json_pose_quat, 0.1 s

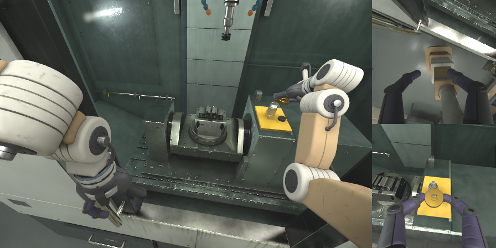R 521 -531 1295, 66 -24 -71, -34 -94 0, 33, tips 0 -25 146, 0 25 146. L 293 80 1231, 0 0 -100, 0 -100 0, 55, tips 0 36 146, 0 -36 146. Base. Head -15 40. Camera 98 -24 1628, 74 -20 -64, -26 -97 0
{"right": {"position": [0.521, -0.531, 1.295], "rotation": [0.067, 0.910, -0.160, 0.377], "gripper": 0.033, "thumb": [0.000, -0.025, 0.146], "index": [0.000, 0.025, 0.146]}, "left": {"position": [0.293, 0.080, 1.231], "rotation": [0.000, 1.000, 0.000, 0.002], "gripper": 0.055, "thumb": [0.000, 0.036, 0.146], "index": [0.000, -0.036, 0.146]}, "base": [0.000, 0.000, 0.000], "head": [-0.262, 0.696]}

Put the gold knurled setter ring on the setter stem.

{"right": {"position": [0.536, -0.535, 1.294], "gripper": 0.018, "thumb": [0.000, -0.009, 0.140], "index": [0.000, 0.001, 0.137]}}
